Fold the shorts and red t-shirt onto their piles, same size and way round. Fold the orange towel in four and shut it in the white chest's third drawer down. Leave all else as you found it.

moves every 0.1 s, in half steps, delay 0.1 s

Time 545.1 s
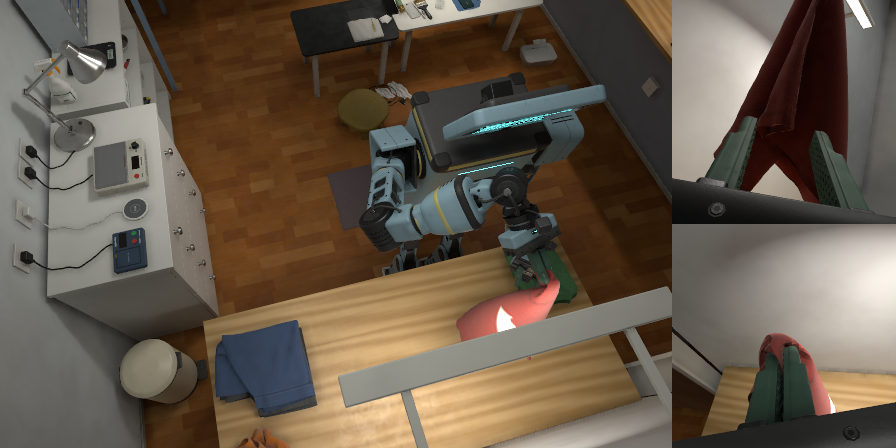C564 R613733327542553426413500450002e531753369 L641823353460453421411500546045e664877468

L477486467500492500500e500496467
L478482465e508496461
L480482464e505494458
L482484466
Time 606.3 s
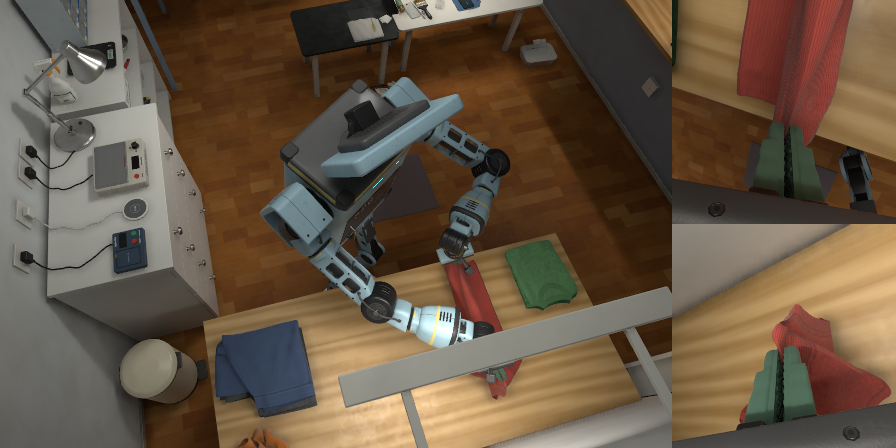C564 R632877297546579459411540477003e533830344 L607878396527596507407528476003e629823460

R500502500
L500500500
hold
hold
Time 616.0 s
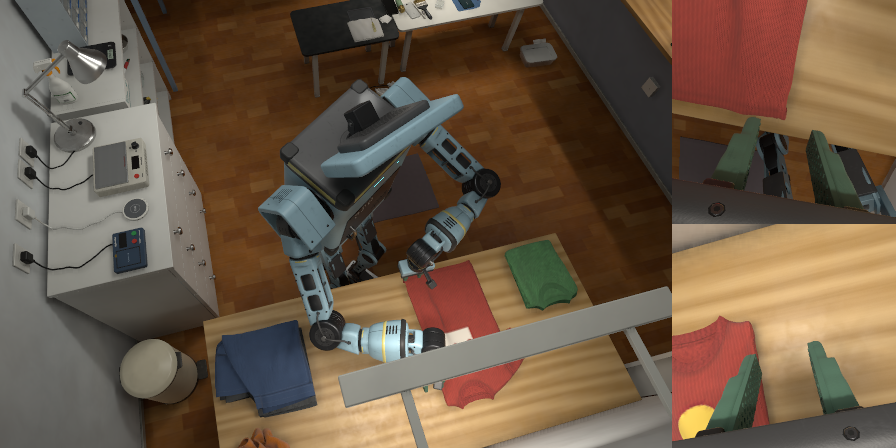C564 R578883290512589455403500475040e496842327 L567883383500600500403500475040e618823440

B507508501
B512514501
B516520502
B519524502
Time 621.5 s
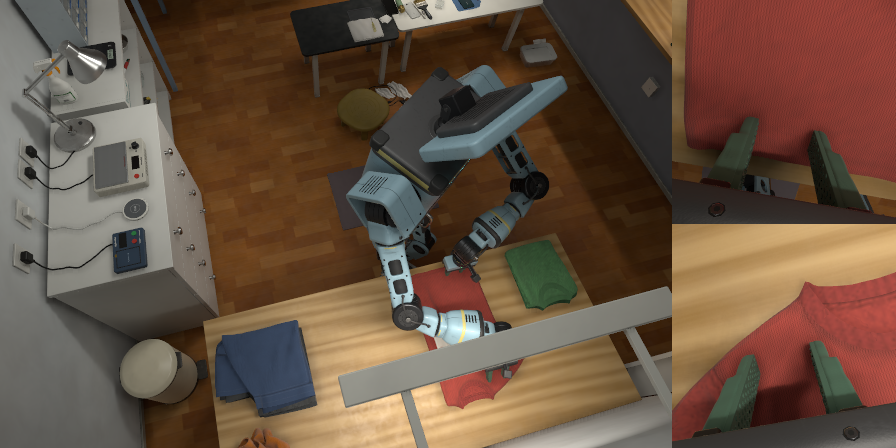C564 R637910301511588455403500475043e557850344 L611911398500600500403500475043e665838450

R501506498 L500506500
R500506497 L500506500
R500508497 L500508500
R503506497 L500508500
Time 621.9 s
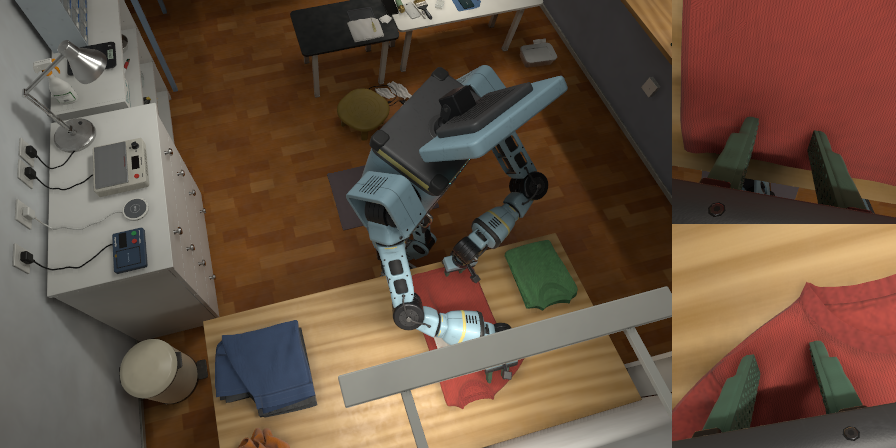C564 R637912301511588455403500475043e557851344 L611912398500600500403500475043e665839450

R503508497
hold
L500506500
R498508499500500500490 L500506500500500500490
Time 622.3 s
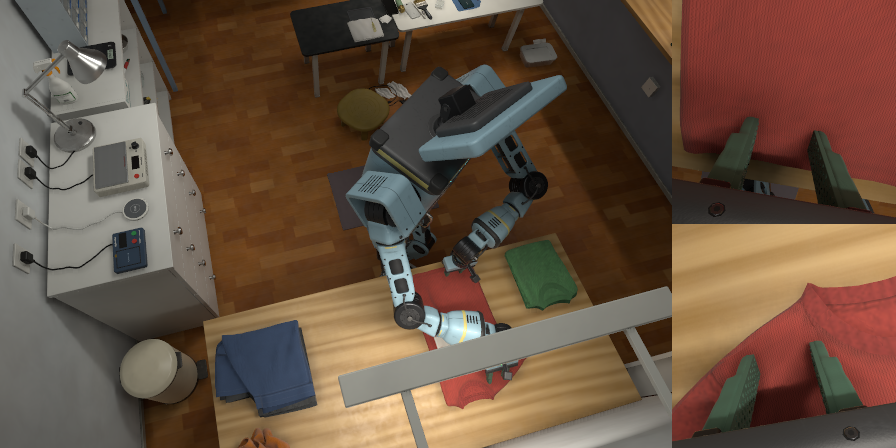C564 R637912300511588454403500475043e558850345 L611912398500600499403500475043e665839451

R494506498 L496506499
R488508495501500498490 L491506498501500498490
R485508496501500498490 L488506495501500498490
R484508494500500500490 L485506496500500500490
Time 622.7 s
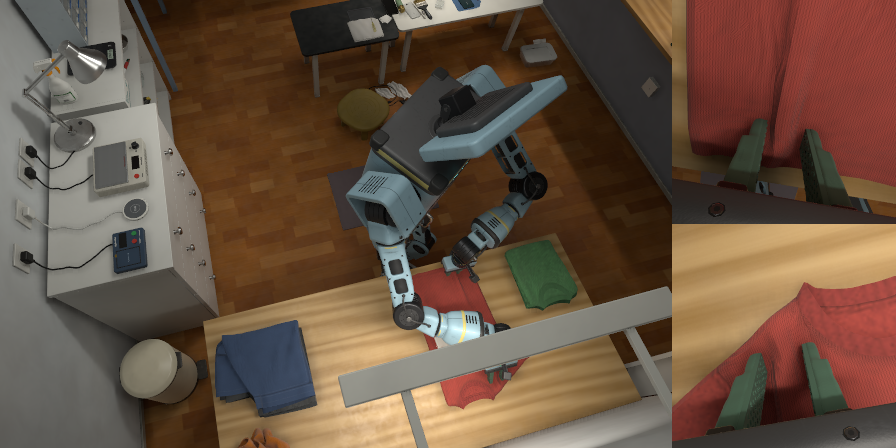C564 R637912300512588454403500475031e557851344 L610912398500600499403500476029e664839450

R485508496502500501490 L487506497500500500490
R484508494502500501490 L487506497500500500490
R484508494500500500493 L487506497500500500494
R483508496500500500495 L487506497
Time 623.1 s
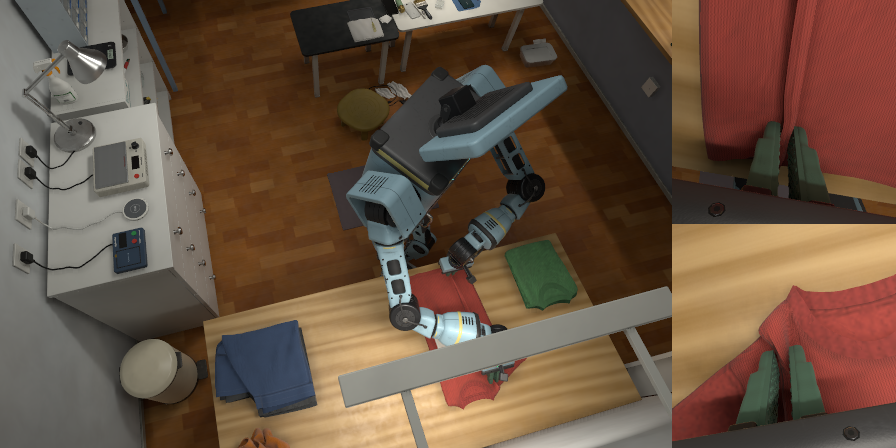C564 R634912299512588454403500475011e554851343 L607912397500600499403500476009e662840449

hold
hold
R494510498
hold
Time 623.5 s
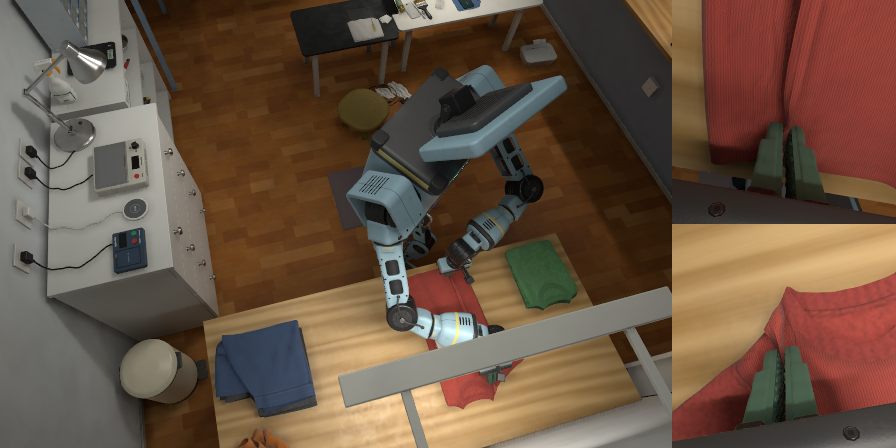C564 R633912299513588454403501474005e552851343 L606912396500600499403500476005e661840448

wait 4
R488500495502502504500 L493498499502500501500
R481492495500502506500 L486490498500500503500
R481480492499500504500 L481480495499500504495
R480472493499500504500 L480474496499500504500
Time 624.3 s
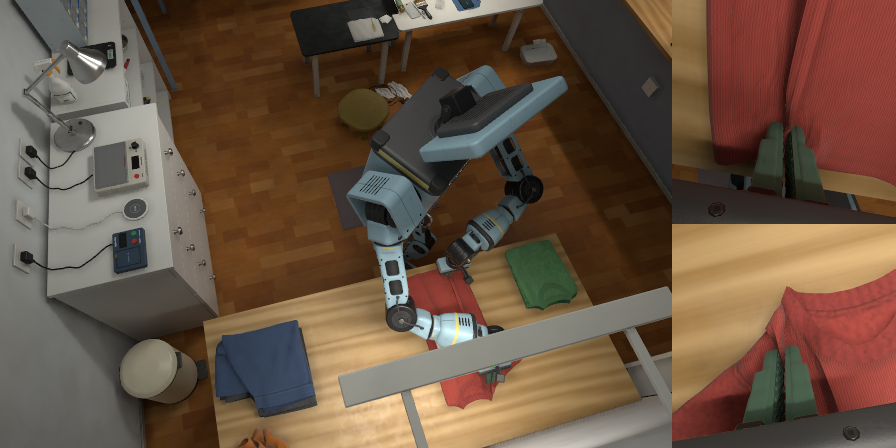C564 R631911298511588455403499475004e551851342 L604911396499600500403499476005e660840447

R478470495499500507500 L478472498499500504500
R477470494499500507500 L477472496500500506500
R475468492498500506500 L475470495499500507500
R472466492499502507500 L473468495499498507500
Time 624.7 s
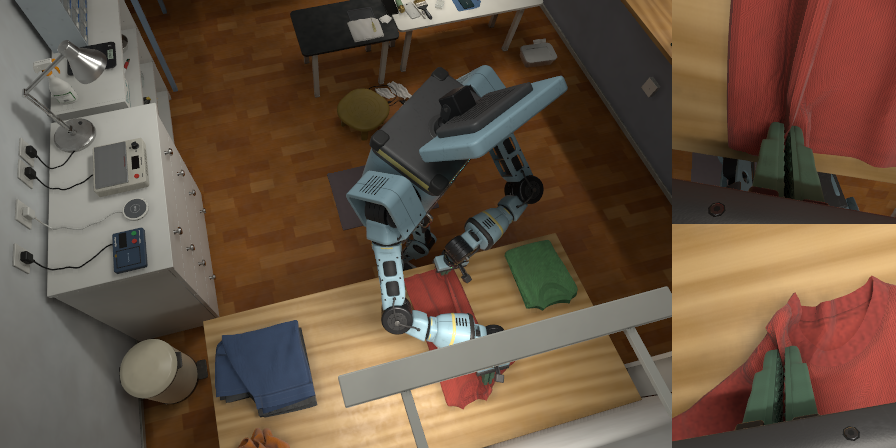C564 R626904297508588454403495475004e548849340 L600905395496600499403496476003e660839446

R472464492499502507500 L471464494499498507500
R472460492499500507500 L471462494499500507500
R470462493498500509500 L471462494498500509500
R468460491497500510500 L470462493498500512500
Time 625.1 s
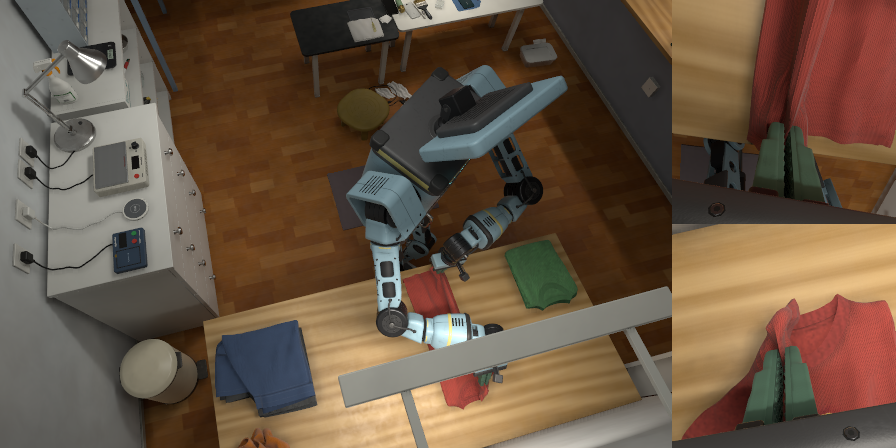C564 R621896296503588453404490476004e544846337 L594897394491600498404491475003e659838444

R468460491496500515500 L467462493497500513500e498492490
R469460490496500515500 L468460491496500515500
R471462491496500515500 L468460491497500516500
R470460493496500515500e490476484 L468460491497500516500
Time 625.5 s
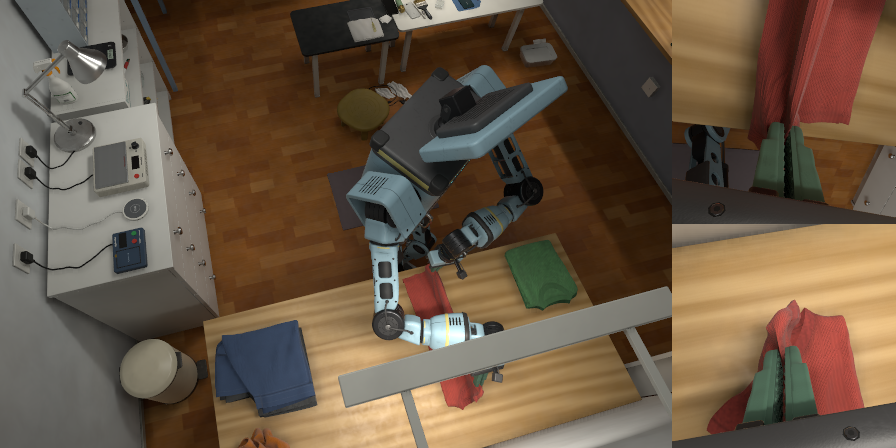C564 R614888294495587450405481476004e541843334 L587889392482598496405482475003e658836442

R470462493496500515500 L470462493497500516500
R471462491494500513500 L472464492496500515500
R472468492494500513500 L471466494497500513500
R475466492494500513500 L471466494497500513500
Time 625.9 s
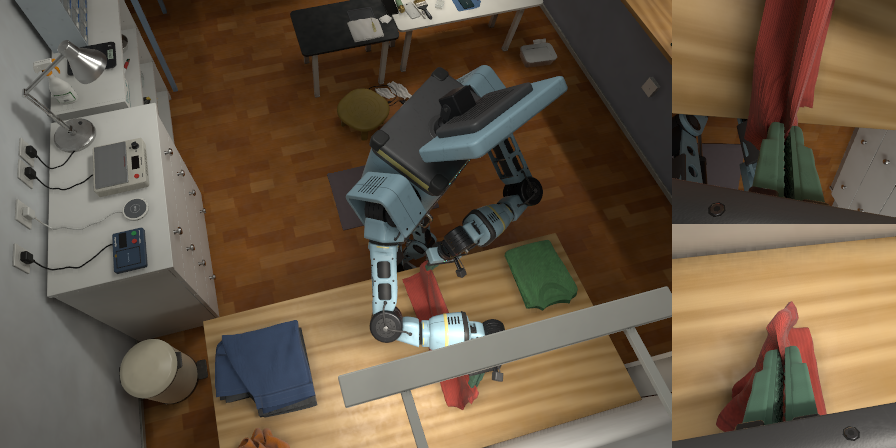C564 R607879292487584447407470476004e539838331 L581880391472596493407471476003e657836442

R477470494495500512500 L475468492497500513500
R478472495497500510500 L478472495497500510500
R481476495498500509500 L481476495498500509500
R483478496498500509500 L483480496499500507500
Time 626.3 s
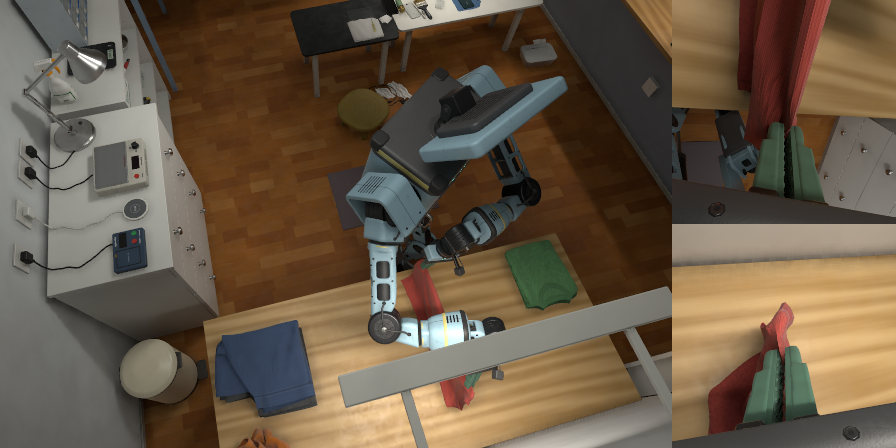C564 R602872291480580444410462477004e537835329 L576873389464593491410462477003e656836441

L491488498499500504500
hold
R500500500 L500500500
R500500500
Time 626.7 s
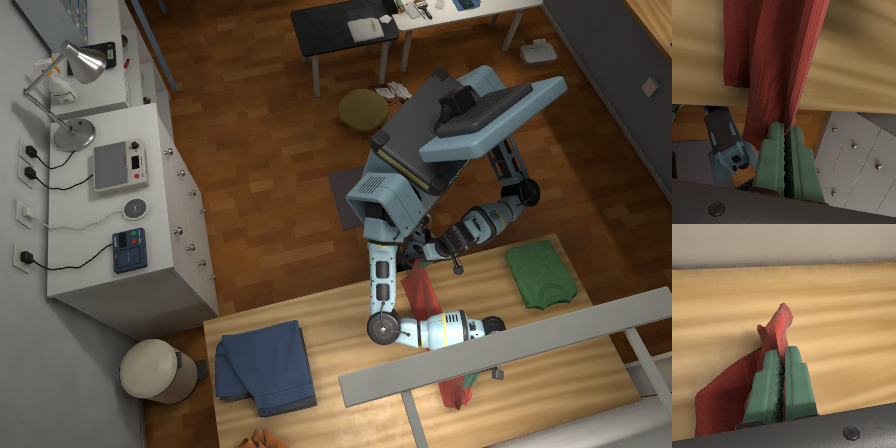C564 R600869290477579444412458478004e537834329 L574870389461591490412460477003e655836440

hold
hold
hold
hold
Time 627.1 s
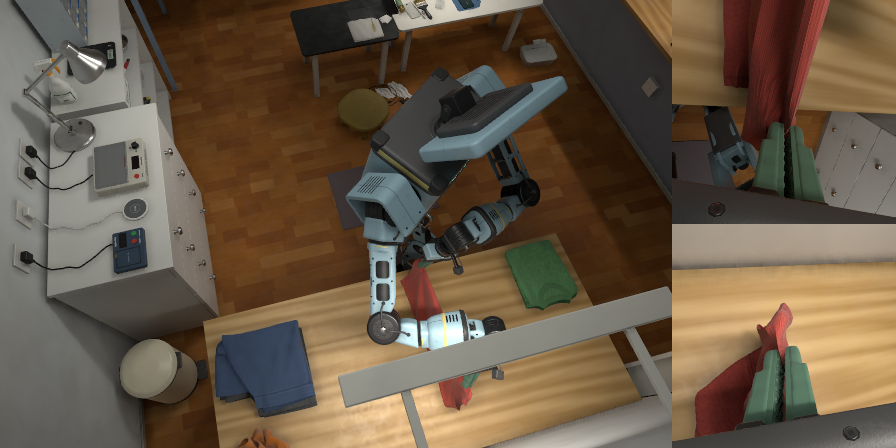C564 R600869290477579444412458478004e537834329 L574870389461591490411460477003e655836440

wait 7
R504506501499500502500 L504506501500500503500
R510512503497498503500 L510514503499500504500
R515518504499498504500 L515518504498500506500
R517520504499500504500 L516520506498500506500
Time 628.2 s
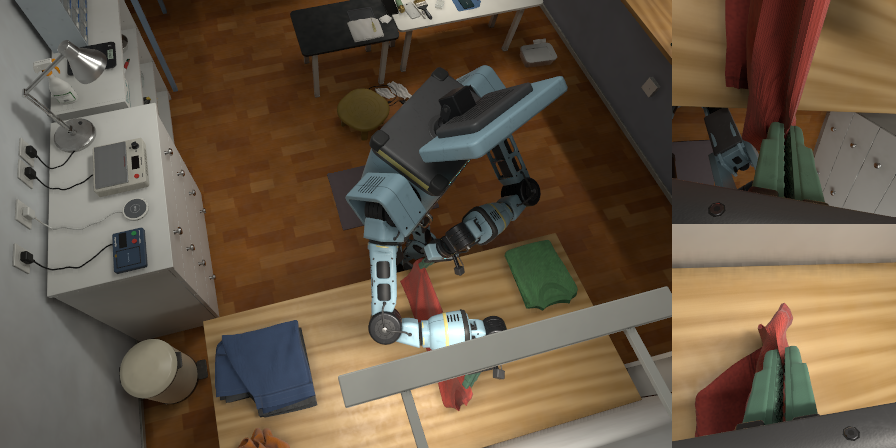C564 R601871291476578443413457477004e538835329 L575872389459591490412458477003e656837442

R519520505498500506500 L516522506499500507500
R520522507498500506500 L519524505498500509500
R522524505498500506500 L520526507498500509500
R522526505496498507500 L522526505498500509500
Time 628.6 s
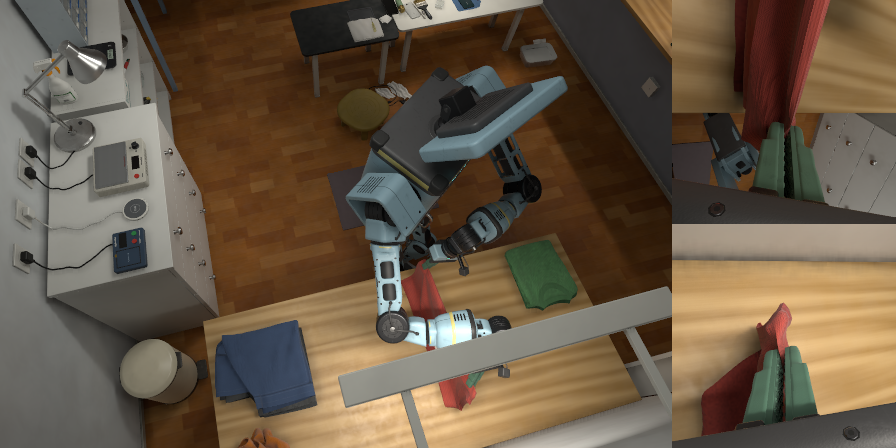C564 R605876292473577442414453478004e543837331 L579877390454588488415453478003e659841447

R523528506 L523530506499500507500
R526530506497500503500 L525530508499500504500
R526530506497500503500 L525530508499500504500
R528532508497498503500 L528532508499500504500
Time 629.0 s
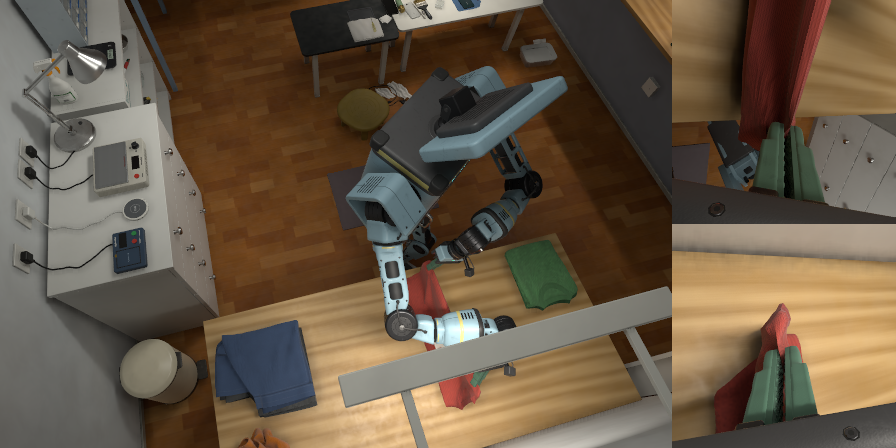C564 R611882293470574440416449479004e550839333 L584883391451586487417449479003e663844454

R528532508497498503500 L528532508499500504500
R528530508499500504500 L528530508
R528530508499500504500 L528532508499500504500
R530530507497498503500 L528532508499500504500
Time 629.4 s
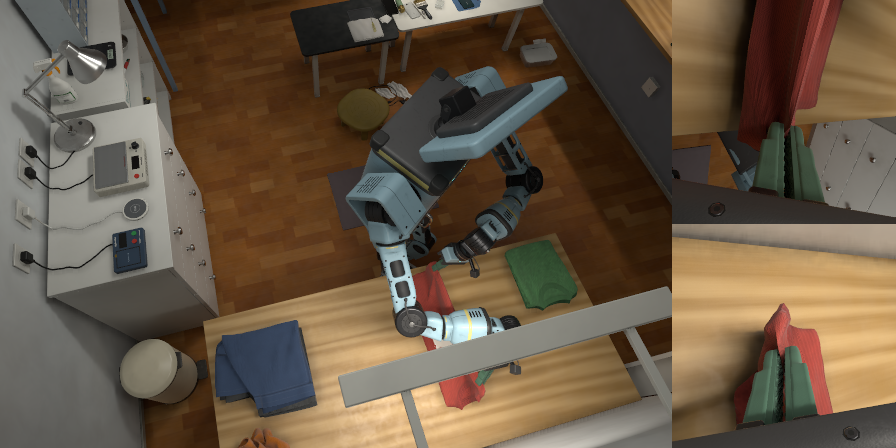C564 R616889294468573439418447479004e557842336 L590890393448585487418447479003e666847460

R529530509497498503500 L528530508499500504500e513504524
R529528509 L529528509
R528528508497500503500 L529528509500500503500
R528528508497498503500 L529528509500500503500
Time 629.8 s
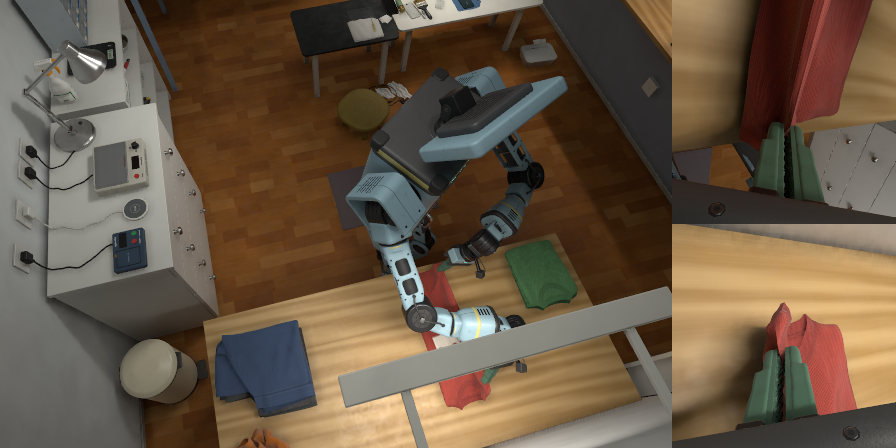C564 R623895296467571438419445479004e565843341 L596897395446583486419445479003e668848466

R528526508 L526526506499500504500
R526526506499498502500 L526526506
R525526505499500502500 L523526506
R523524506 L523524506
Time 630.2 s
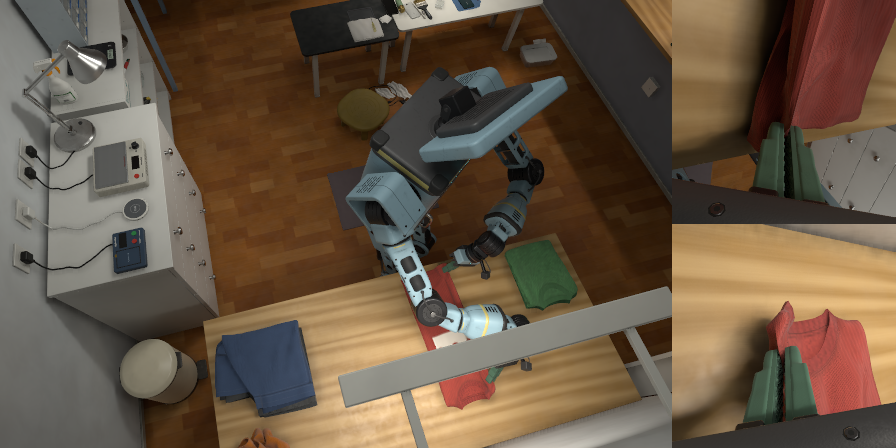C564 R628901298467570436421443479004e572844345 L602902396444582486421443479003e670849470

R522522505 L519522505
R519520505 L519520505
R517518504 L516518506
R513514503 L515516504
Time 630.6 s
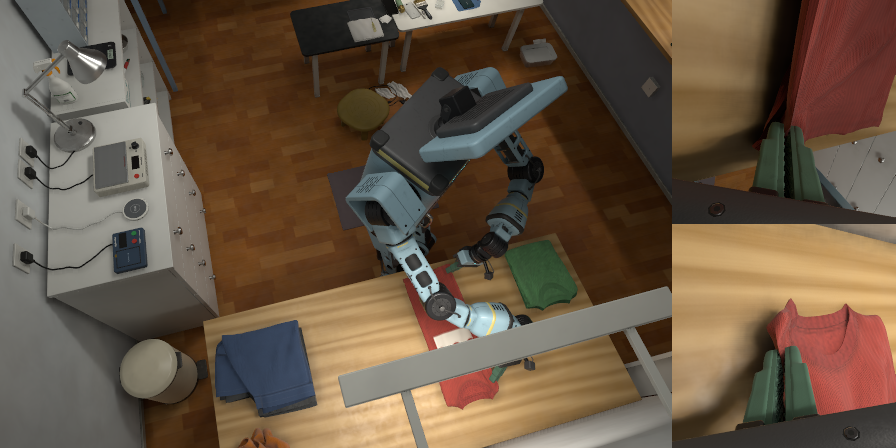C564 R633905299466569436421443480004e579844350 L606907397444582486421443479003e670850473

R507508504
L503502500
R500502500
hold
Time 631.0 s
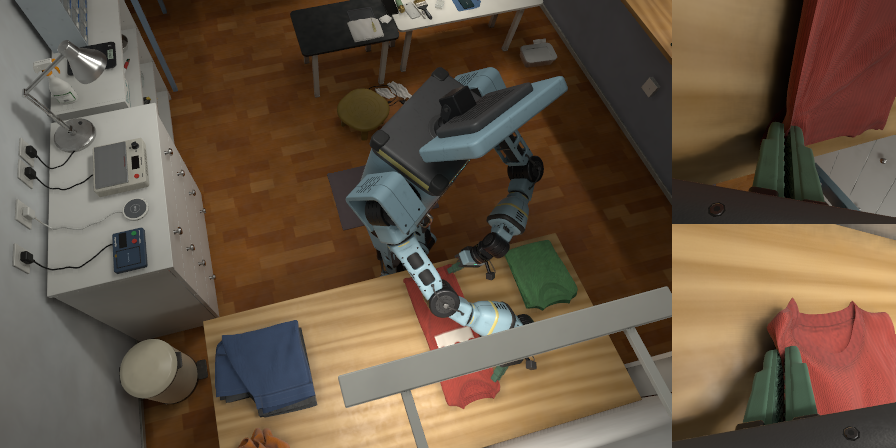C564 R634907299467570436420443479004e582844352 L607909398445582486421443479003e671851474

hold
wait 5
R503500500 L504502501
L509502502
R504500501 L510502503
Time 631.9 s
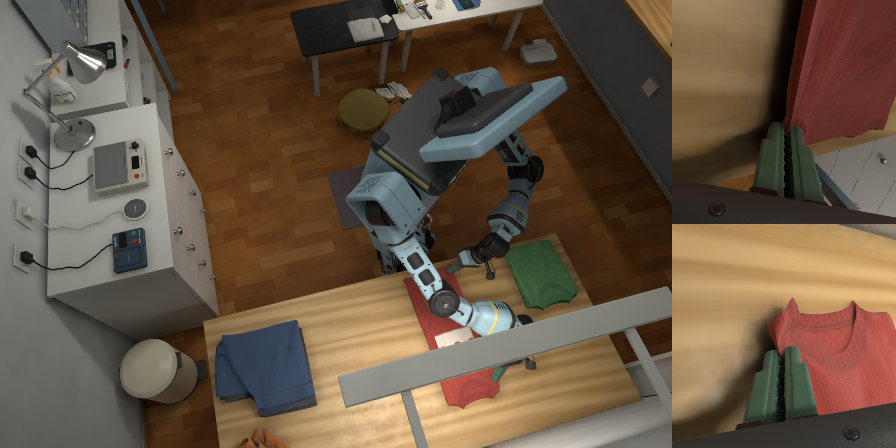C564 R634907299467570436420443479004e582844352 L608909398445582486421443479003e671851474

R504502501 L510502503
L509502502
R503500500
hold
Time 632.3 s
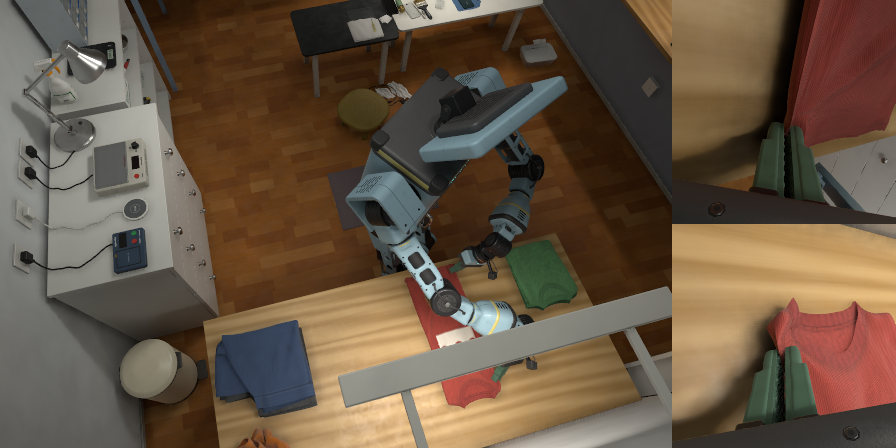C564 R635907299467570436420443479004e583843353 L610909398444582486421443479003e671850475

hold
hold
hold
R502498501500500500511 L502498501500500500513
R503496500 L502496501
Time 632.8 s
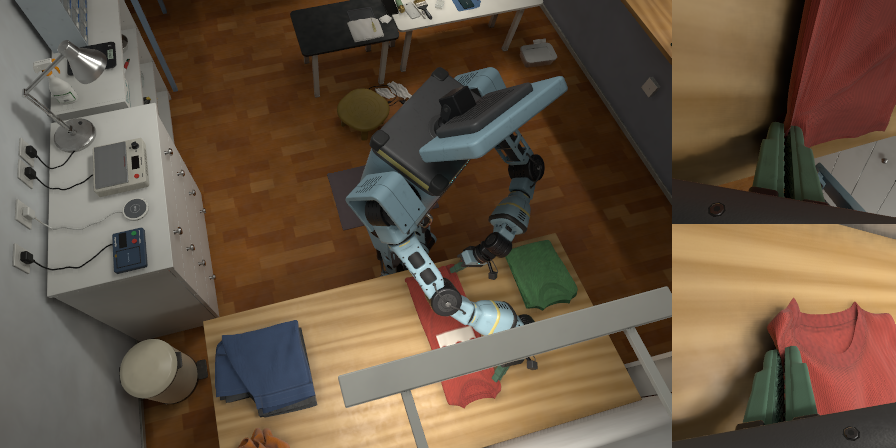C564 R635907299467570436420443479007e584843353 L610909398445582486421443479004e671850475

hold
hold
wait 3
R513500506501500496500 L516500503
R526498509501500490503 L529498506500500497503
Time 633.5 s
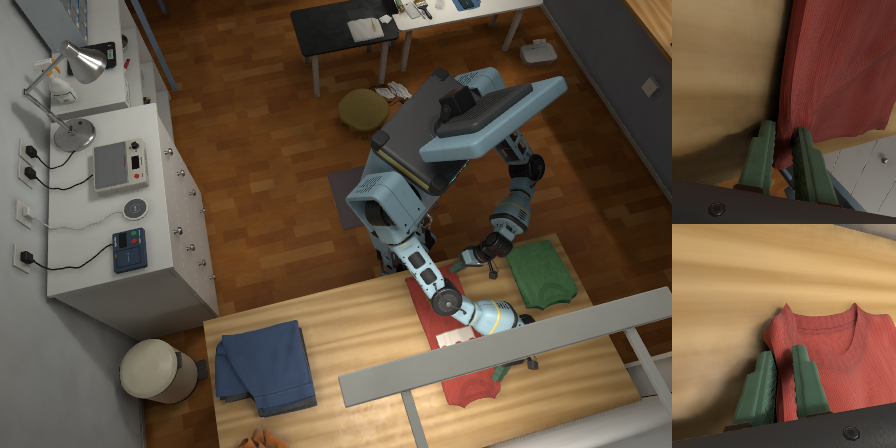C564 R636907299467570436420443479015e584843353 L610909398445582486421443479016e672850475

R532496509500498487500 L535496508501500496500
R529494506502498486500 L532494509502500494500
R526488506504500483500 L530490507502500491500
R523482506504500480500e483496480 L526482506503500487500
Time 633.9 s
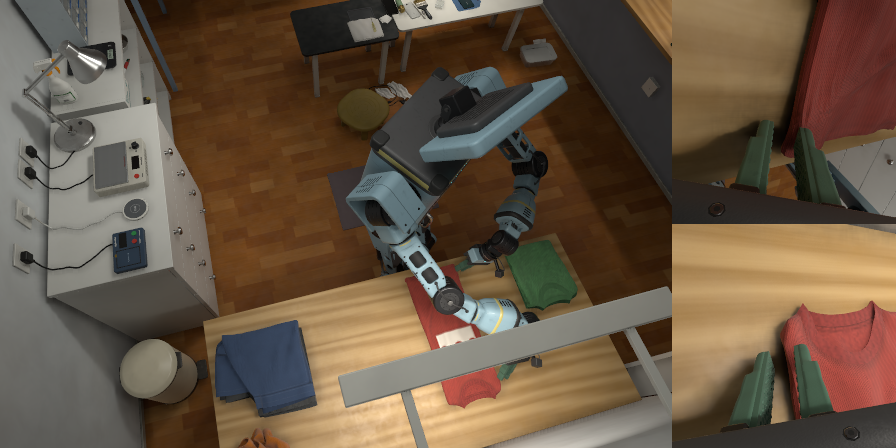C564 R642906301473573437416450478018e585842354 L617908400447584486419445479019e675848478

R520476504505500478500e475498474 L526476506503500484500
R517472504507498480504 L523472506503502484503
R510474503509492484500 L522472505502506486500
R506474502507486488503 L519474503497510487503
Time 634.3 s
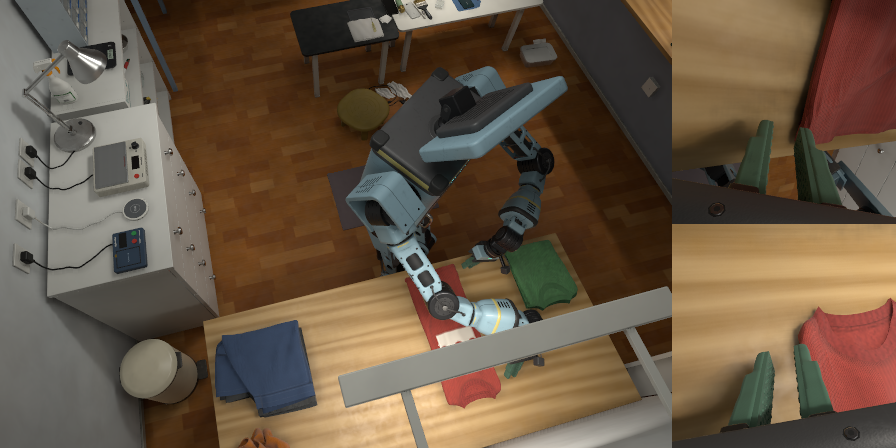C564 R646901302485578440410464476022e581842350 L622903401456589488414454478022e678844477

R500476503508480494500 L517476501495512488500e518474494
R495478506508476496503 L517476501493514489500
R489478507508474496500 L518476500493516489500
R485478508508474496503 L520476498493516489506
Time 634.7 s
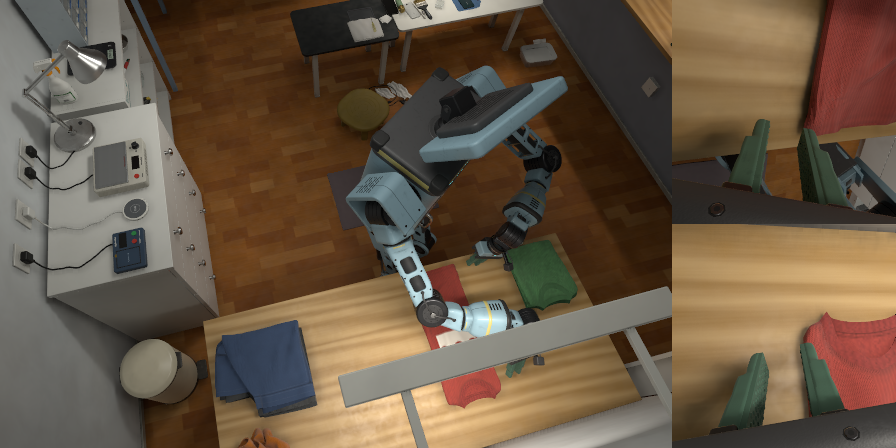C564 R647896303498583444412472462028e572843344 L626898402463592489408462487025e682839476

R479478509508474496500 L521476497493516489500
R474478509508472496503 L518476497492516491500
R467478511510472498500 L518476494491518489500
R464480514510474498503 L516478493492518488505
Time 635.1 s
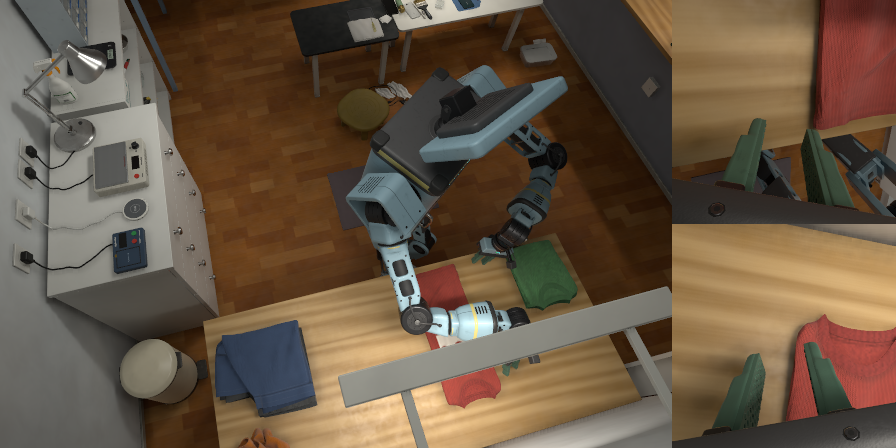C564 R642891305511586450421477443034e560843338 L630892401469594487405469501031e684834476

R459480515508474496500 L516478490493516489500
R452482517508474496500e423482477 L516480490492516491503
R446482517508474496500e420476477 L517480489491516489500
R443484518508474496505 L516482487492516488503
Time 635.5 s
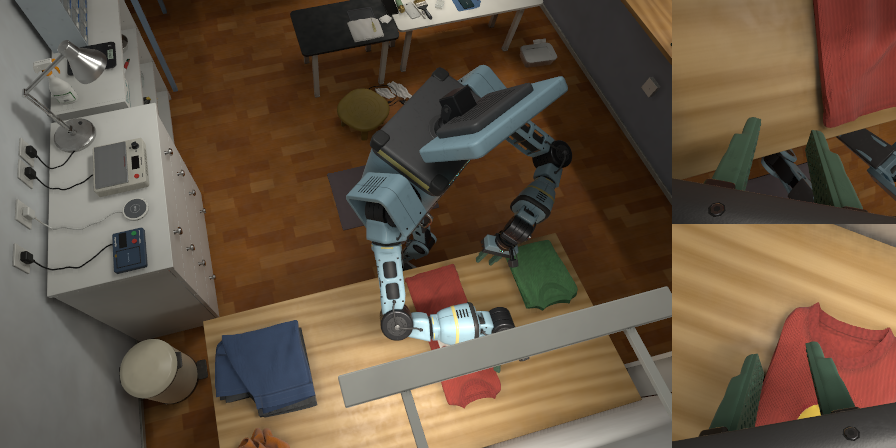C564 R633887309522588459433483427037e544841333 L634888400475596485404477515039e686830475

R438488518510476498500 L513484487493514489500
R436486517510476498500 L512484486494514492500
R433488517508476496500 L512486486494514492500
R432490519508478496505 L510488488493514489505
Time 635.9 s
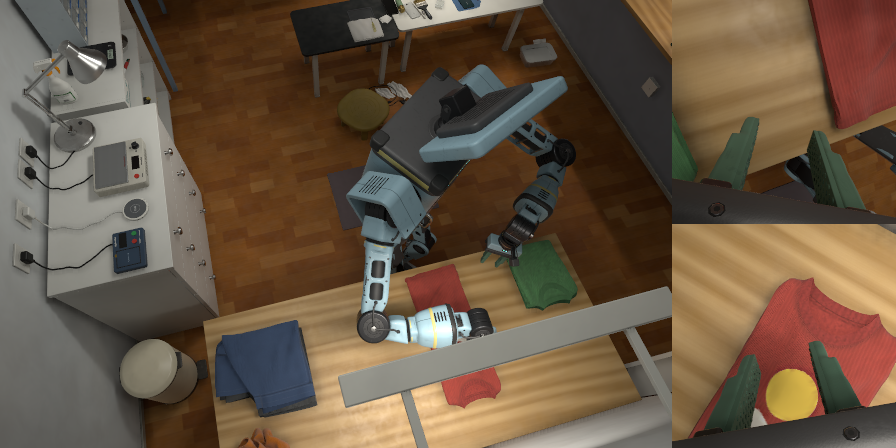C564 R620883313531590470448490415042e526835330 L637884397481596482405486526042e687827473

R431492517507480498500 L509490486493514489500
R432492516507480498500 L509492486494512492500
R435494516507482498500 L509494486495510493500
R436496514507484498503 L506494487495510493503
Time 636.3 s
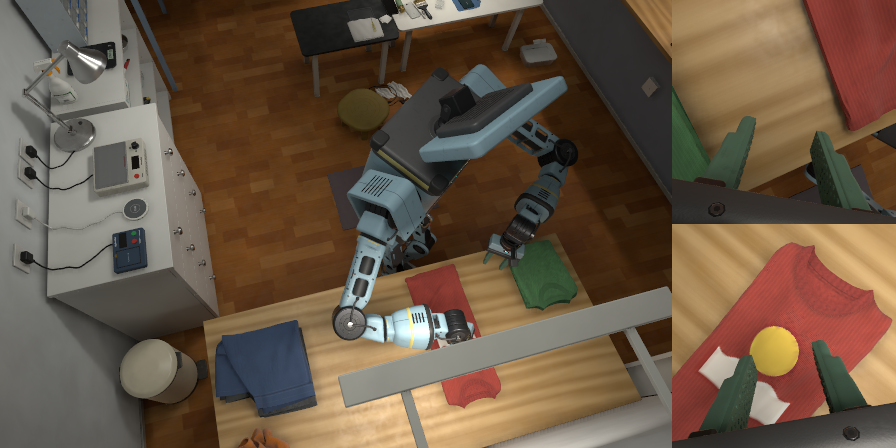C564 R606881316537591480462495408047e509824329 L639882394485597479407494536047e688824471

R440498512506484500500 L505494488495510493500
R450496510504486498500 L503496490497508495500
R471498507 L502498494
hold
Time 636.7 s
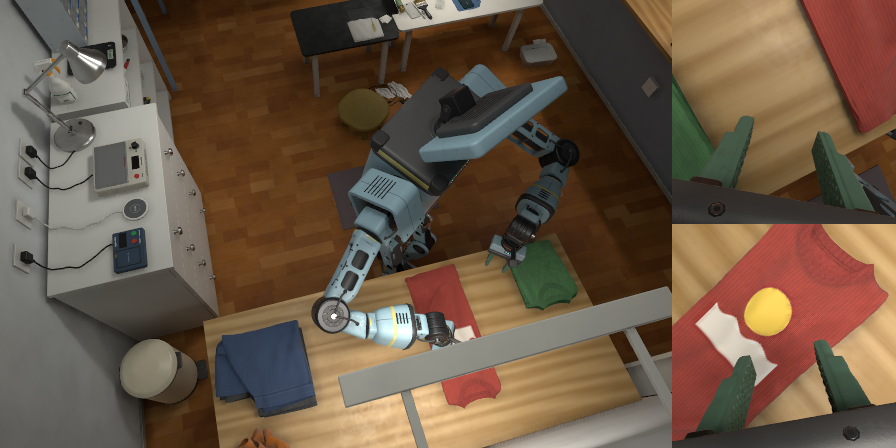C564 R593880319540591488472499404050e497810331 L640881391488597477410499543050e687823470

hold
hold
hold
B499501493
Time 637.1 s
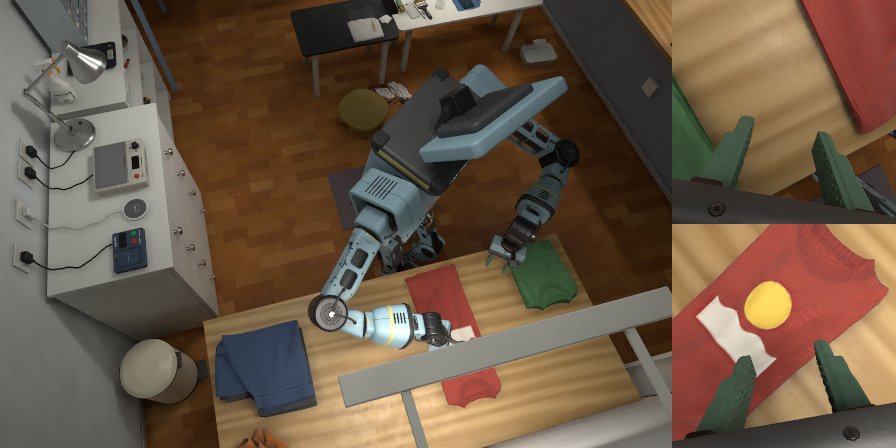C564 R592880319541591488473500404050e496809331 L641881391488597477410500543050e687823469

B499503482
B498505468
B498508456
B497510446
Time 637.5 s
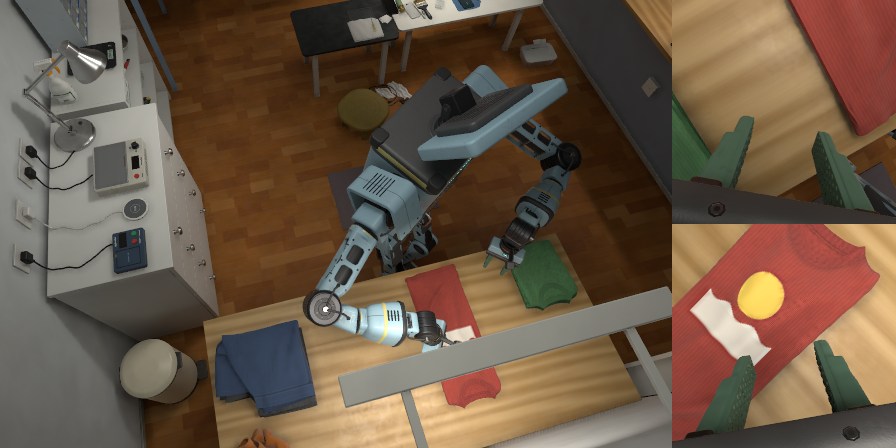C564 R586880320540591486468500405050e490809336 L638881389487597478412499548050e689823465

B496511437
B496512430
B496513426
R500500500 B496513424
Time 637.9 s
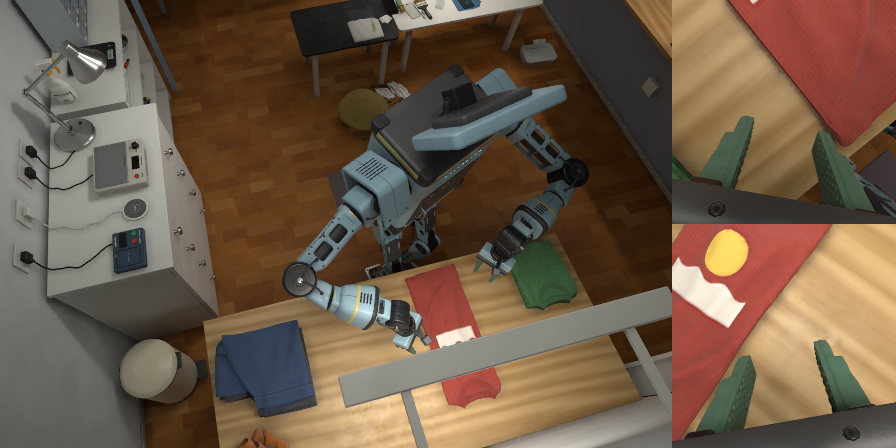C564 R563880325537591479452500413050e472809358 L627881383483597480422499563050e691823449

B496513424
B497513426
B497512432
B497511439
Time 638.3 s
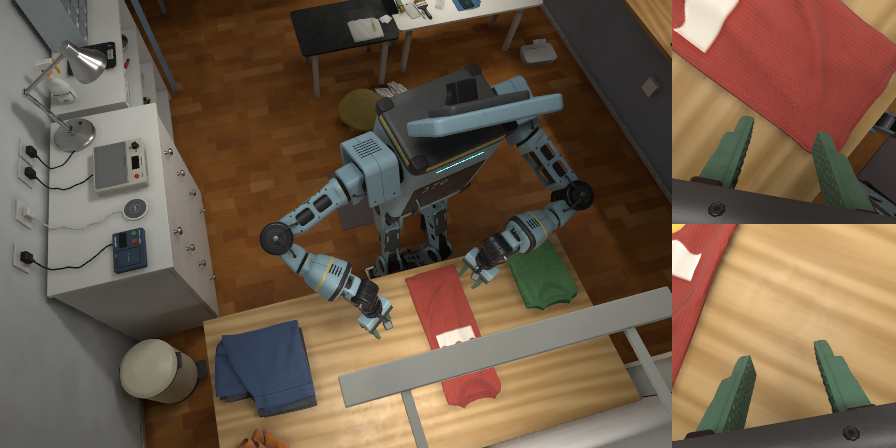C564 R537880336531591471433500426050e456808389 L613881379479597485439500579050e690823428

B497509448
B497507458
B498505470
B499503484
